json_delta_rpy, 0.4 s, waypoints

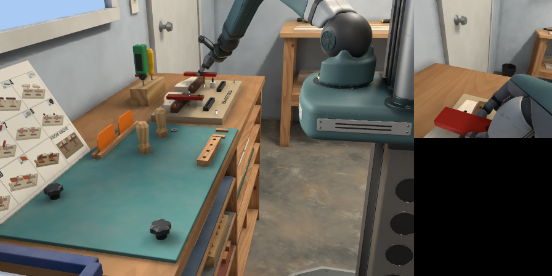R 599 -546 889, 63 0 -78, 3 -100 3, 14, tips 16 26 124, 15 65 126, 6 45 63. Base. Camera 136 1014 1284, 25 -89 -39, -96 -26 -3

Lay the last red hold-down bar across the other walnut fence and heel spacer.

{"arm": {"position": {"x": 1.4, "y": -0.8, "z": 0.2}, "rotation": {"roll": 0.0, "pitch": -0.1, "yaw": 0.1}, "grip": 0.00, "thumb": {"thumb_x": 1.7, "thumb_y": 15.2, "thumb_z": -4.1}, "index": {"index_x": 2.6, "index_y": -16.5, "index_z": -5.0}, "middle": {"middle_x": -0.1, "middle_y": -0.1, "middle_z": 0.3}}}
